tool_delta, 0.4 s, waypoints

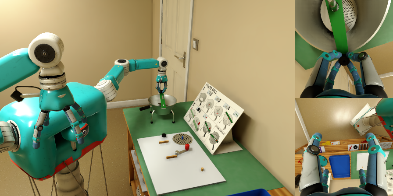R -224 333 516, 0 100 0, 58 0 81, 126, tips 0 -73 123, 72 0 123, 0 72 123, -72 0 123. L 102 666 1561, 0 100 0, -80 0 -60, 20, tips 0 17 123, 16 0 123, 0 -17 124, -17 0 123. Base. Camera 830, 0 42 91, 100 0 0

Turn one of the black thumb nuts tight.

R500500500 L500500500500500454510t500506500i506500500m500495500r496500500
